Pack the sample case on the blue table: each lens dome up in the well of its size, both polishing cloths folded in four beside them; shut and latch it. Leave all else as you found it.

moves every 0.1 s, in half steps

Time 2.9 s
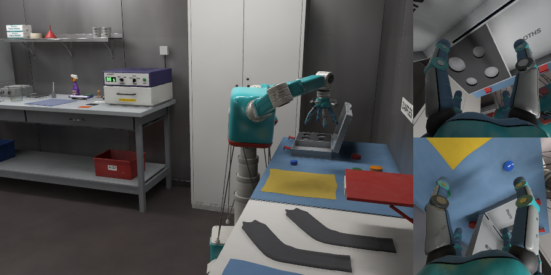C515 R644608704500600500507500600126t500427623i572500623m500572623r428500623e584568666 L670626796500600500493500400126t500573623i573500623m500427623r427500623e660581867

R498498501 L498498501
R498494501 L498492501
R497482499e502492499 L497482499e497484499
R497466499e502480496 L497468499e497468499
R497456499e502468496 L497454499e494456499
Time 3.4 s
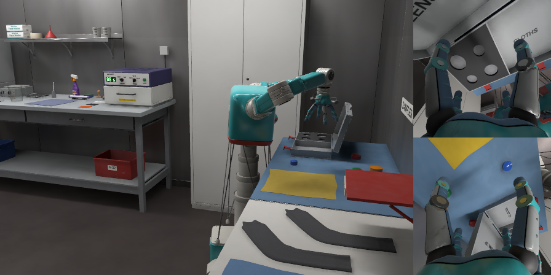C515 R643604704500600500507500600126t500427623i572500623m500572623r428500623e585566666 L670622796500600500493500400126t500573623i573500623m500427623r427500623e660577867

R498448501e503466498 L497448499e494452499
R498448501e504468499 L498448501e494454499
R498458501e503472498 L500458500e497462499
R498460501e502470499 L500460500e497464499
R500464500e502470499 L498464501e497466499
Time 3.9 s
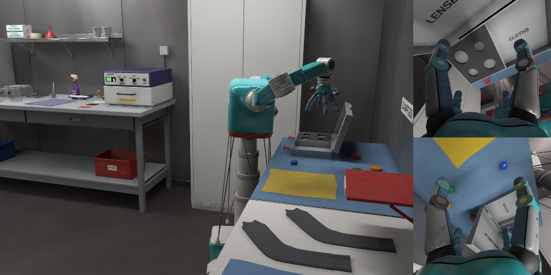C515 R643591704500600500507500600126t500427623i572500623m500572623r428500623e586557665 L670609796500600500493500400126t500573623i573500623m500427623r427500623e659565867

R498464501e502472499 L498464501e498466501
R497466499e501472497 L498466501e498466501
R499462498e501470497 L497462499e497462499
R498462501e502470499 L497462499e497464499
R498464501e503472498 L500464500e499466498
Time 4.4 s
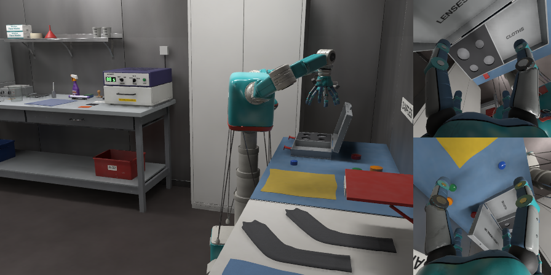C515 R643582704500600499507501600126t500427623i572500623m500572623r428500623e586549665 L670600796500600500493500400126t500573623i573500623m500427623r427500623e658555867

R498462501e503472498 L500462500e500464500
R500464500e502470496 L500462500e498462501
R497474499e501474497 L497474499e501470502
R497488499e501490497
Re502502499 L498496501
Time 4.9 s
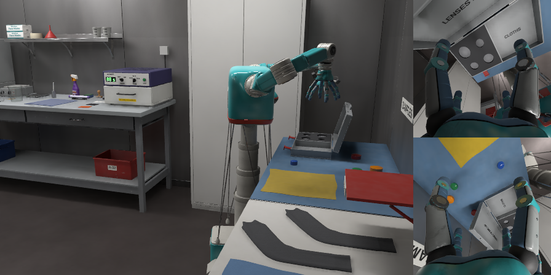C515 R643576704500600499507501600126t500427623i572500623m500572623r428500623e587543664 L670594796500600500493500400126t500573623i573500623m500427623r427500623e658547867

hold
hold
hold
B499500499
B490500495
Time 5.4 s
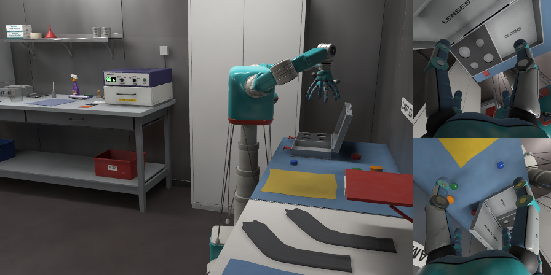C515 R643576704500600499507501600126t500427623i572500623m500572623r428500623e587543664 L670594796500600500493500400126t500573623i573500623m500427623r427500623e658547867

R498496501 B475500487
B463500480
B459500478
R493496500 L494496499 B464499478
B476499482
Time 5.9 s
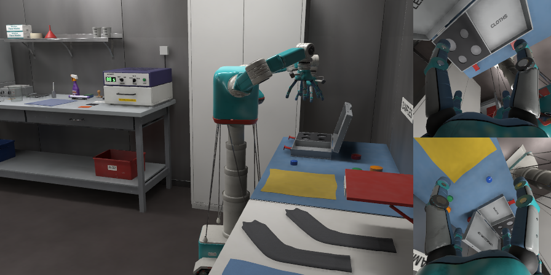C515 R619575703501600499512501599126t500427623i572500623m500572623r428500623e562543665 L650593793500600500488500401126t500573623i573500623m500427623r427500623e643547864

R513502498 L512504500
hold
hold
hold
L490492499
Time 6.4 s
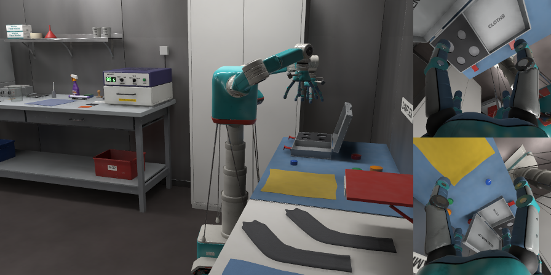C515 R615576701500600499514501599126t500427623i572500623m500572623r428500623e557543665 L649594790500600500486500401126t500573623i573500623m500427623r427500623e641548862

hold
hold
hold
hold
hold
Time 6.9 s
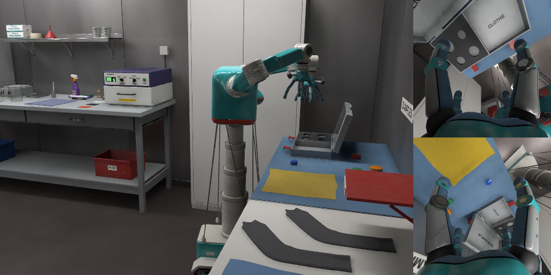C515 R616576701500600499514501599126t500427623i572500623m500572623r428500623e557543665 L649593790500600500486500401126t500573623i573500623m500427623r427500623e641547862

R499542510500484500500t500507500i493500500m500493500r507500500 L489498541 B500500500
R502588518500466500500t500512500i488500500m500488500r512500500 L480498583
R499604524500460500500t500511500i489500500m500489500r511500500 L475498600
R498604523502460499500t500509499i490500499m500490499r510500499 L472498600
R499604520502460499500t500506500i490500500m500490500r510500500 L473496594
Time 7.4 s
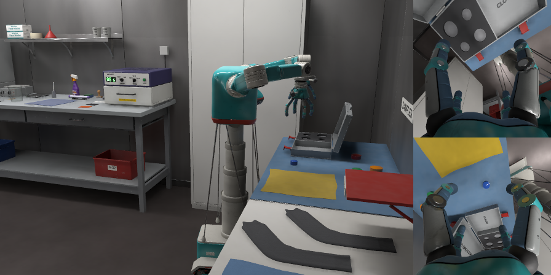C515 R616600706500600500483500598104t500441623i558500623m500558623r442500623e557548664 L643594812500600500486500401126t500573623i573500623m500427623r427500623e643548882

R499604520500460500500t500505500i489500500m500489500r511500500 L473496594
R500602522499460498500t500505500i488500500m500488500r512500500 L474498596
R500602522502460499500t500506500i489500500m500489500r511500500 L476498597
R499602520502462499500t500508500i489500500m500489500r511500500 L474498596502500499500
R500602519499462498500t500508500i489500500m500489500r511500500e531552504 L473498594
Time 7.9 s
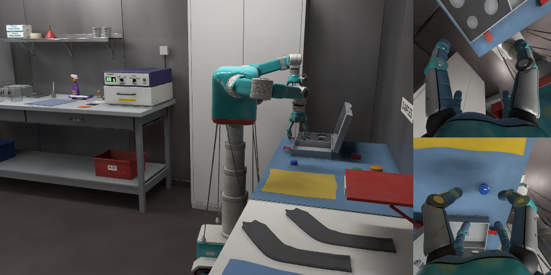C515 R616629711500600500447500585079t500450623i543500623m500543623r457500623e564561663 L637594839501600500486500401126t500573623i573500623m500427623r427500623e636548909

R499598517499468498500t500509500i495500500m500495500r505500500 L475498593
R502588513500476500500t500508500i495500500m500495500r505500500 L477496585
R499556506500488500500t500510500i497500500m500497500r503500500 L485496553
R498522501t500502500i493500499m500493499r507500499 L493498522
Rt500503500i498500500m500498500r502500500
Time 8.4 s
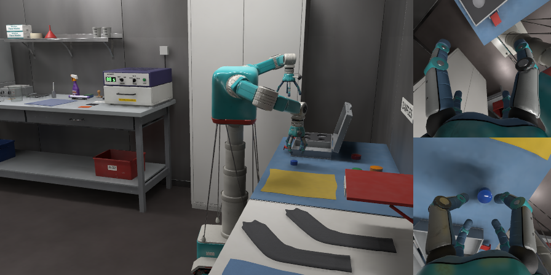C515 R617646714500600500435500576061t500461623i535500623m500535623r465500623e568572664 L633594854500600500486500401126t500573623i573500623m500427623r427500623e626548925

R498498501t500504499i495500499m500495499r505500499
Rt500510498i489500497m500489497r511500497
Rt500503500i501500500m500501500r499500500
hold
Rt500497501
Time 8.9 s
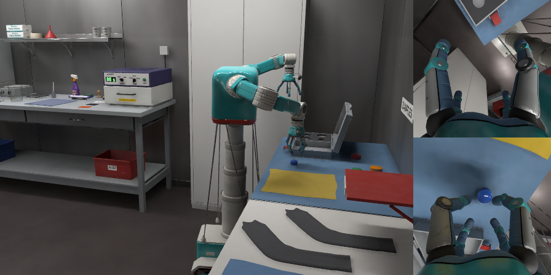C515 R617646714500600500435500576054t500466623i533500623m500533623r467500623e568572664 L633594853500600500486500401126t500573623i573500623m500427623r427500623e626548925

R500496500 L498496501
L498494501
Ri501500500m500501500r499500500
R497496499
hold
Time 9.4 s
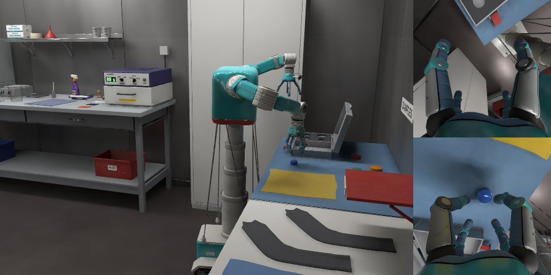C515 R616645714500600500435500576057t500465623i535500623m500535623r465500623e568572664 L633593854500600500486500401126t500573623i573500623m500427623r427500623e626548925

hold
R493526500
R489554498
R490552499 L497498499
R494536499
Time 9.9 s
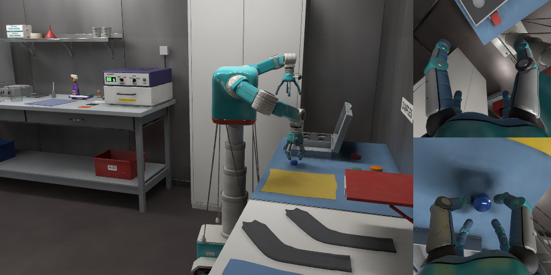C515 R615655713500600500435500576057t500465623i535500623m500535623r465500623e568576665 L633593853500600500486500401126t500573623i573500623m500427623r427500623e626548925

R498526501
R498526501
R497526499
R497524499
R498514501
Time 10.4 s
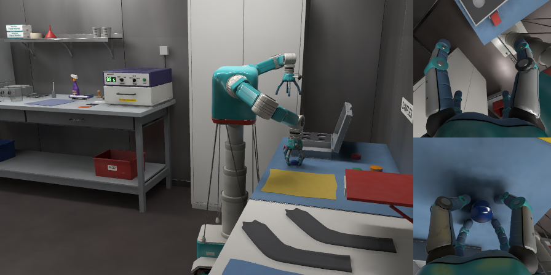C515 R615662713500600500435500576057t500465623i536500623m500535623r465500623e568581665 L632593854500600500486500401126t500573623i573500623m500427623r427500623e626548925

hold
hold
hold
R500490500t500505500i496500500m500495500r504500500
R500480500t500509500i492500500m500491500r509500500
R500480500t500512500i489500500m500488500r512500500
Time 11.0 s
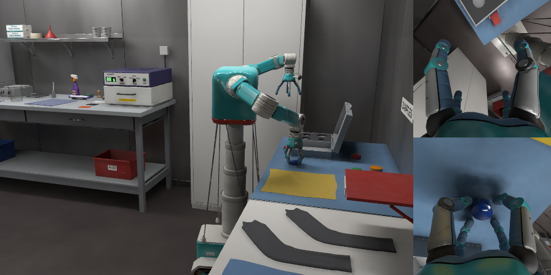C515 R615660713500600500435500576047t500470623i531500623m500530623r469500623e568580665 L633593853500600500486500401126t500573623i573500623m500427623r427500623e626548925

Rt500512500i489500500m500488500r511500500
Rt500505500i489500500m500490500r510500500
Rt500505500i495500500m500495500r505500500
Rt500501500i499500500m500499500
Rt500507497i492500496m500491496r506500497
Rt500512494i484500492m500484492r514500493
Rt500511495i485500493m500484493r513500494
hold
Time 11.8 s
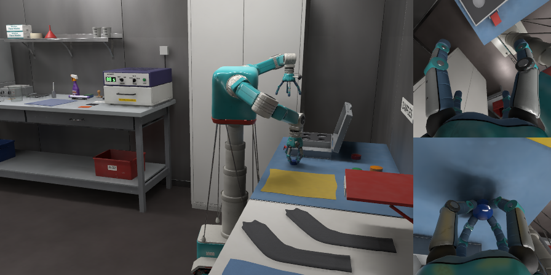C515 R615659713500600500435500576030t500479623i523500623m500522623r479500622e568580665 L633593853500600500486500401126t500573623i573500623m500427623r427500623e626548925

Ri486500495
hold
hold
R500460500
R501424502
R506414513500498500500
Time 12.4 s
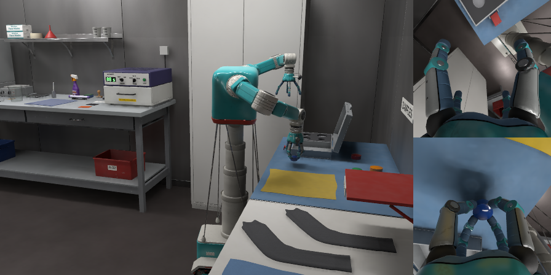C515 R615651714500600500435500576030t500478623i523500623m500522623r479500622e567575664 L633593853500600500486500401126t500573623i573500623m500427623r427500623e626548925

R517424530e525474505
R536450555500498500500e557502518
R551476577500496500500e585530535
R557490587500494500500e597538549
R558494589
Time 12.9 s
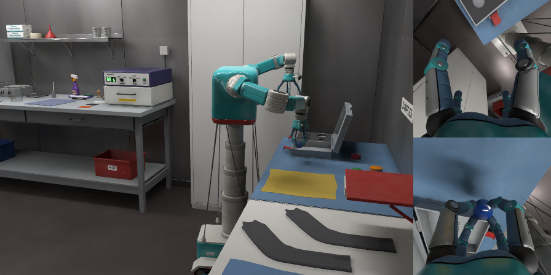C515 R626640730500600500433500574030t500478623i523500623m500522623r479500622e584577671 L633593853500600500486500401126t500573623i573500623m500427623r427500623e626548925

R555496588500496500500
R555498588500496500500
R555496588500496500500
R557496590500496500500
R555496588501496497500
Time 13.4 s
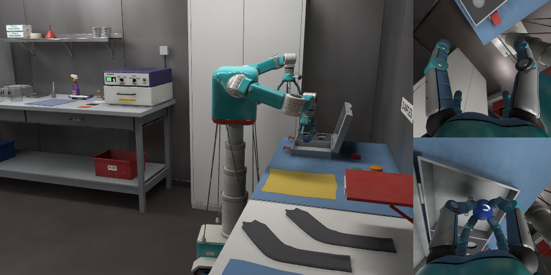C515 R642640754499600500430499572030t500479623i523500623m500522623r479500622e607584691 L633593853500600500486500401126t500573623i573500623m500427623r427500623e626548925

R555496588501496497500
R557496587500494500500
R558496589
R555496588501496497500i485500494
R555496588501496497500t500512494i483500492m501483492r514500493
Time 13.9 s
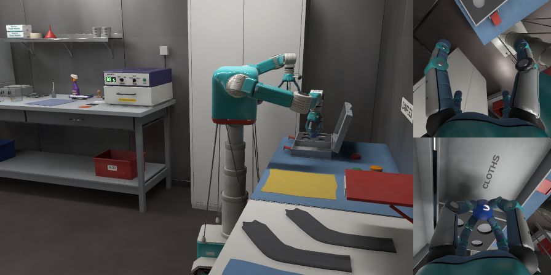C515 R658640778500600500427500569030t500479623i523500623m500522623r479500622e620584717 L633593854500600500486500401126t500573623i573500623m500427623r427500623e626548925

R555496588502496499500t500513494i481500491m501481491r516500492
R555496588500496500500t500514494i480500491m501480491r517500492
R555496584499496498500m501480490
R549496575501496497500m501480490
R531496547
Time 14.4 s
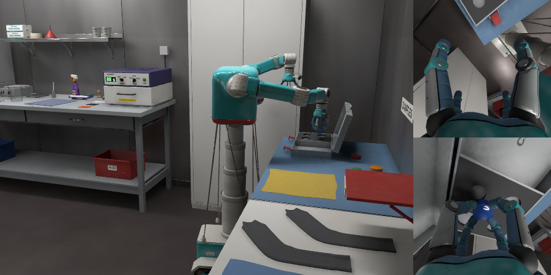C515 R673639801500600500424500565030t500479623i523500623m500522623r480500622e624581748 L633593854500600500486500401126t500573623i573500623m500427623r427500623e626548925

R512496518
R504496502t500512495i483500493m501483493r514500494
Rt500510496i486500494m501486494r511500496
Rm501486494
Rm501486494
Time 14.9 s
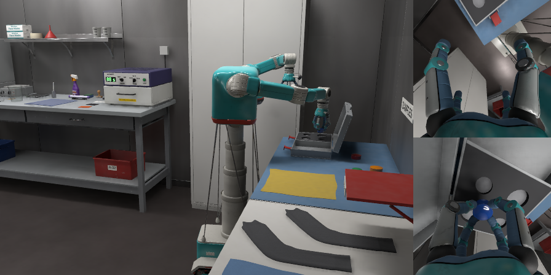C515 R674639804500600500424500565030t500479623i523500623m500522623r479500622e624580752 L633593853500600500486500401126t500573623i573500623m500427623r427500623e626548925

R498500497m501486494
R500508486m501486494
R500516474m501486494
R500518467m501486494
R500518467m501486494
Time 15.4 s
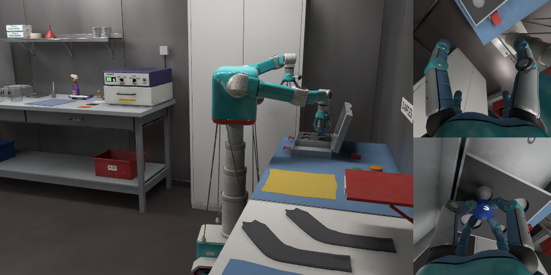C515 R675643799500600500424500565030t500479623i523500623m500522623r479500623e624582748 L633593854500600500486500401126t500573623i573500623m500427623r427500623e626548925

R498518479m501486494
R498516494m501486494
R498514501m501486494
R498512501m501486494
R498514501m501486494
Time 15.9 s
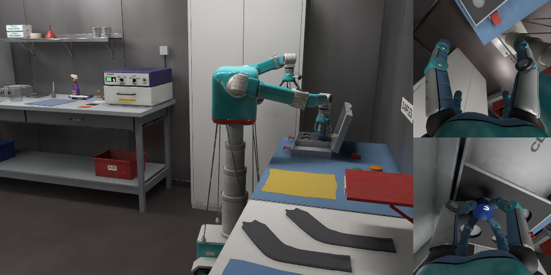C515 R675648797500600500424500565030t500479623i523500623m500522623r479500623e624585746 L633593854500600500486500401126t500573623i573500623m500427623r427500623e626548925

R498512501m501486494
R498506501i485500494m501485494r512500495
R500502500i486500494m502486494r511500495
Rm502486494
Rm502486494
Rm502486494
Rm502486494
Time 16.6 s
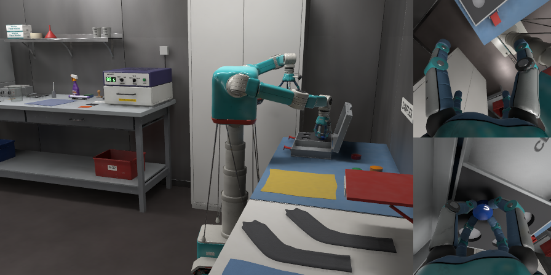C515 R675650796500600500424500565030t500479623i523500623m500522623r479500623e623586747 L633593854500600500486500401126t500573623i573500623m500427623r427500623e626548925

R498494501t500508497i489500496m501489496r508500497
Rt500503499i496500499m500496499r503500499
Rt500499500i501500500m500501500r499500500
Rt500498500i502500500m500502500r498500500
Rt500497500i503500500m500503500r497500500
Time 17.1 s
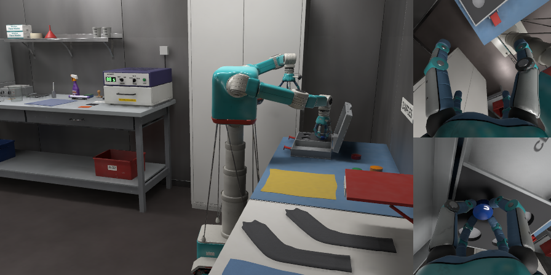C515 R675650797500600500424500565035t500476623i526500623m500525623r477500623e623586747 L633593853500600500486500401126t500573623i573500623m500427623r427500623e626548925

Rt500496500i504500500m500504500r496500500
Rt500492500i508500500m500507500r492500500
Ri505500500
Rr494500500
hold
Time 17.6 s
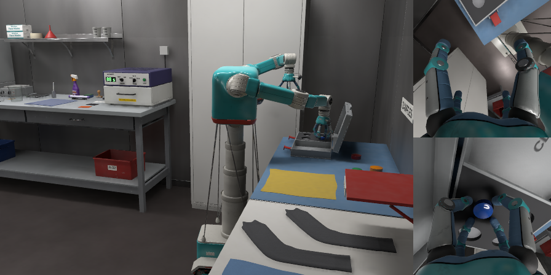C515 R675650797500600500424500565049t500468623i532500623m500531623r469500623e623586747 L633593854500600500486500401126t500573623i573500623m500427623r427500623e626548925

R497492499
R497462499
R499430498
R499412498
R498406501
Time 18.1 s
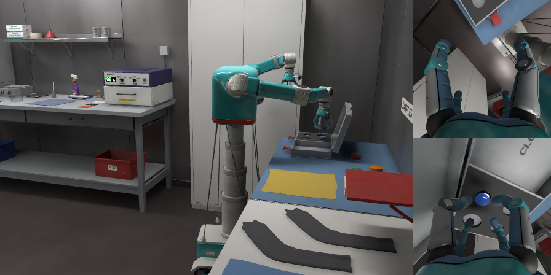C515 R675637796500600500424500565050t500468623i532500623m500532623r468500623e625579744 L633593853500600500486500401126t500573623i573500623m500427623r427500623e626548925

R498402501
R497400499
R497398499
R498400501
R498400501
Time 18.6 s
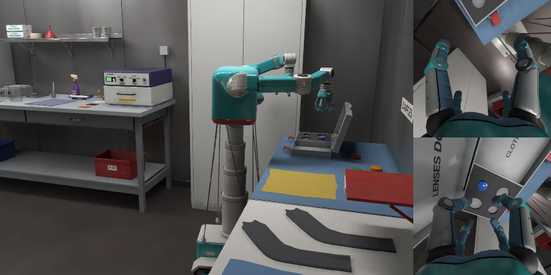C515 R675608796500600501424500565050t500468623i532500623m500532623r468500623e626565743 L633593853500600500486500401126t500573623i573500623m500427623r427500623e626548925

R498400501
R499404498
R497412499
R497442499
R498474501
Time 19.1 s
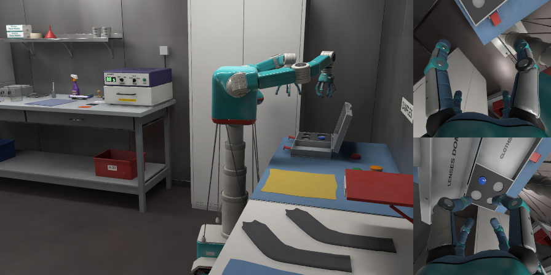C515 R675588796500600501425500566050t500468623i532500623m500532623r468500623e625552746 L632593854500600500486500401126t500573623i573500623m500427623r427500623e626548925

hold
hold
hold
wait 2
B501500504
B505500515
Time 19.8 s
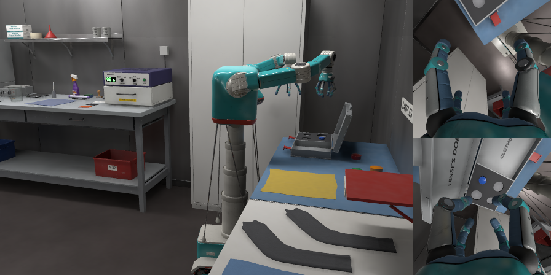C515 R675587797500600501424500565050t500468623i532500623m500532623r468500623e625551747 L633593854500600500487500401126t500573623i573500623m500427623r427500623e626548926

B510500532
R499498503 L499498503 B514501547
B518503557
B521505563
R501498502 L499498503 B522507560
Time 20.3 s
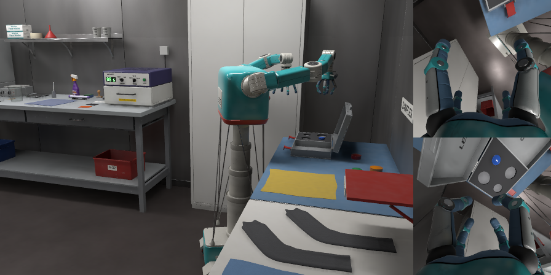C515 R684587825500600501411500546050t500468623i532500623m500532623r468500623e645551762 L629593870500600500510500400126t500573623i573500623m500427623r427500623e609548937

B521509550
L499498498 B520512539
B517514530
B514515517
R498496497 L499496498 B510517503
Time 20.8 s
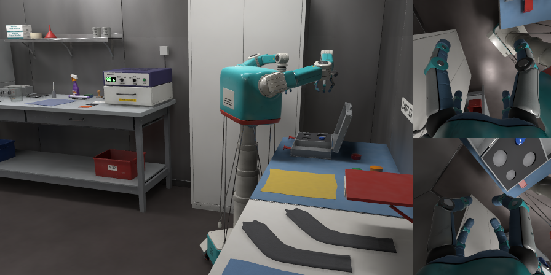C515 R688588847500600500404500529050t500468623i532500623m500532623r468500623e663551781 L626593882500600500528500404126t500573623i573500623m500427623r427500623e591548944

hold
R495496496
hold
hold
hold
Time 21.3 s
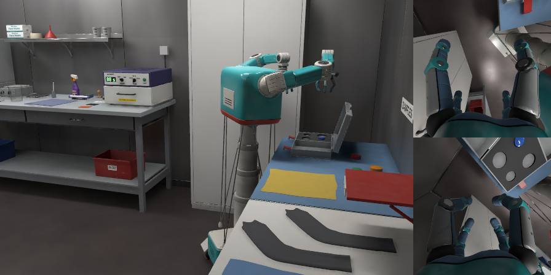C515 R689587845500600501405500531050t500468623i532500623m500532623r468500623e663551779 L628593881500600500526500403126t500573623i573500623m500427623r427500623e594548944

hold
hold
hold
R516490458501474502500t500495500i506500500m500506500r494500500 B500500500
R535482415504448502500t500489500i512500500m500512500r488500500e534488413
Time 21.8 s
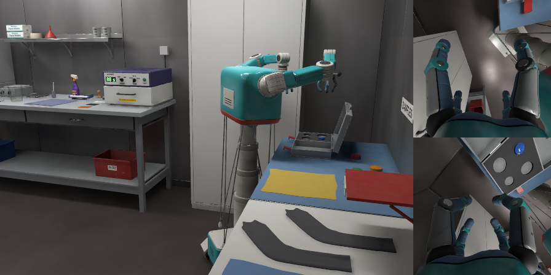C515 R692586839499600501402499518054t500466623i534500623m500534623r466500623e664551776 L628593881500600500526500403126t500573623i573500623m500427623r427500623e594548944

R541480394505438504500i511500500m500511500r489500500e532486400
R542480396505440504500e523484408
R542482403505440504500e515488414
R542480400504438502500e509484422
R540482397504438502500e504482430
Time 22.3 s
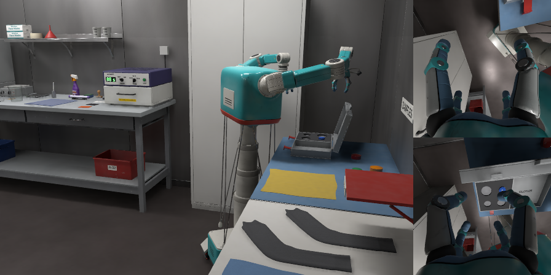C515 R702582814495600504406496467072t500457623i543500623m500543623r457500623e671547751 L628593881500600500526500403126t500573623i573500623m500427623r427500623e594548944

R538484398504438502500e501492432
R536486398507438503500e497490430
R533492397507438503500e494492432
R529492395507438500500
R526496394508438502500e488496438
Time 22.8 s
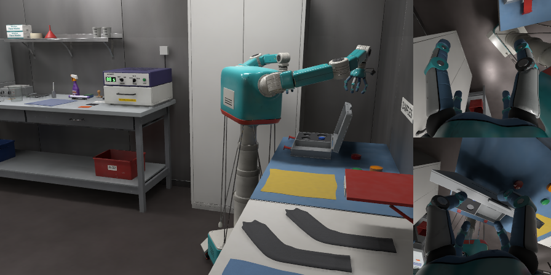C515 R713580783490599505444498417072t500457623i543500623m500543623r457500623e670545732 L628593881500600500526500403126t500573623i573500623m500427623r427500623e594548944

R526498394508438502500e487494444
R526496394508438502500
R522500392508438502500
R518504392510438501500e486498457
R513510393510438501500e479498454
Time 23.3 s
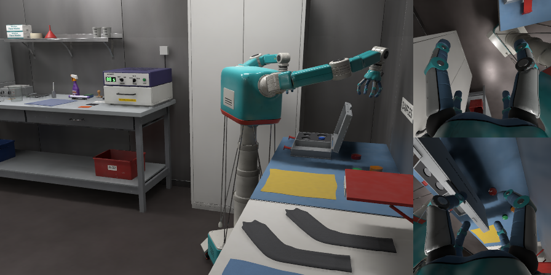C515 R720581753484599506499506400072t500457623i543500623m500543623r457500623e666545718 L628593881500600500526500403126t500573623i573500623m500427623r427500623e594548944

R505514394512438500500
R498522396513438501500
R496524407510444501500
R496514443506464498500
R496504476
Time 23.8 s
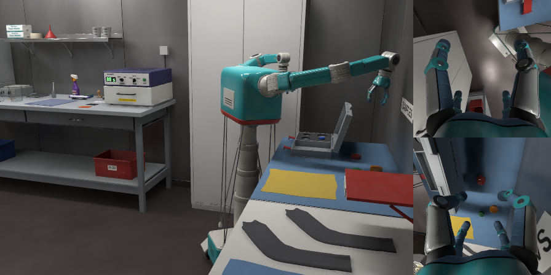C515 R719586731481598507542515410072t500457623i543500623m500543623r457500623e662548707 L628593881500600500526500403126t500573623i573500623m500427623r427500623e594548944

R499498496500496500500
hold
R498496501
hold
hold
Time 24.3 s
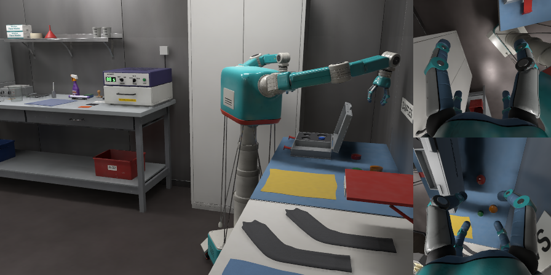C515 R719586731481598507543514411072t500457623i543500623m500543623r457500623e662548707 L628593881500600500526500403126t500573623i573500623m500427623r427500623e594548944

Re498488501
Re495474503
Re493468504
Re494470506
Re496472508
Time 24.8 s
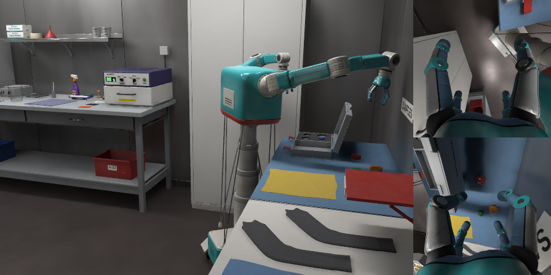C515 R719586731481598507543514411072t500457623i543500623m500543623r457500623e661542708 L628593881500600500526500403126t500573623i573500623m500427623r427500623e594548944

Re495472511
Re496472512
Re496472512
Re495472515
Re497474517
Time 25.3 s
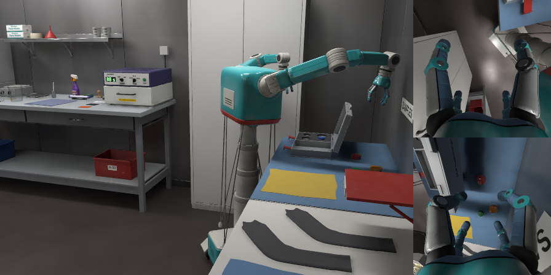C515 R719586731480598507543515411072t500457623i543500623m500543623r457500623e659534711 L628593881500600500526500403126t500573623i573500623m500427623r427500623e594548944

Re498476518
Re498476518
Re497476521
Re498476523
Re499478524
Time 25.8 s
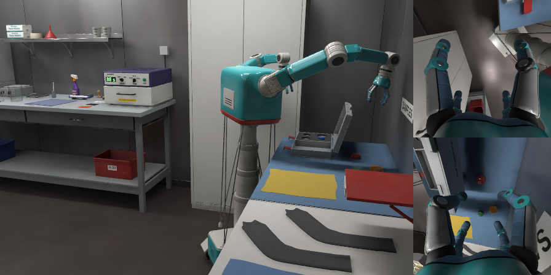C515 R719586731480598507543515411072t500457623i543500623m500543623r457500623e659527717 L628593881500600500526500403126t500573623i573500623m500427623r427500623e594548944

R499496498e499480527
Re500486522
hold
hold
hold
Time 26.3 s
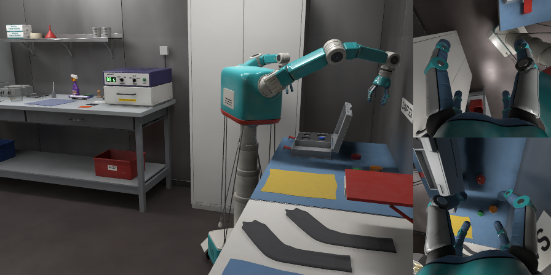C515 R720586731480598507543515411072t500457623i543500623m500543623r457500623e658524721 L628593881500600500526500403126t500573623i573500623m500427623r427500623e594548944

R483536499e494506473
R467572500e489518447
R464586500e490530442
R468588502e498540449
R473588506e501546458
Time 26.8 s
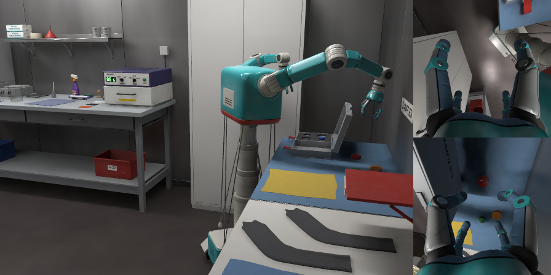C515 R712607732480598507543515411072t500457623i543500623m500543623r457500623e657530710 L628593881500600500526500403126t500573623i573500623m500427623r427500623e594548944

R478588507e506556465
R480590506e507560471
R480590506e508550483
R480588506e512540497
R480588506
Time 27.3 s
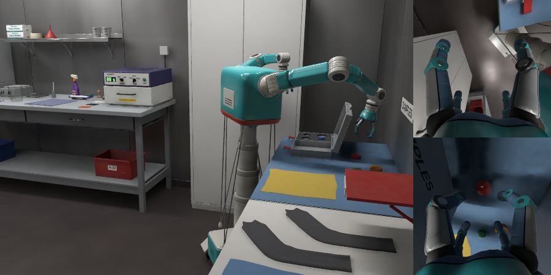C515 R707632734480598506543514411072t500457623i543500623m500543623r457500623e659544704 L628593881500600500526500403126t500573623i573500623m500427623r427500623e594548944

R480586506
R482578505
R488550503
R494518502
R498500501
